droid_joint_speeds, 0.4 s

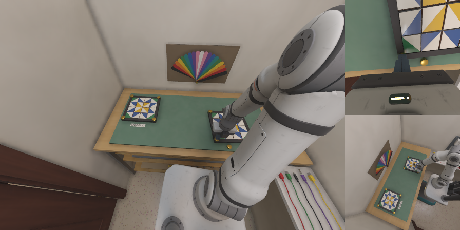R joints 10 12 144 0 24 -15, 359 -51 55, 0 0 -100, 9 -100 0, 0. Torso joints 467. Base. Camera -1 162 671, 61 10 -78, 16 -99 0

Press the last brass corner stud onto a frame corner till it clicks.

[0.27, -0.15, 0.00, 0.01, 0.15, -0.28, 0.66, 0.002, 0.000, 0.000, 0.000]
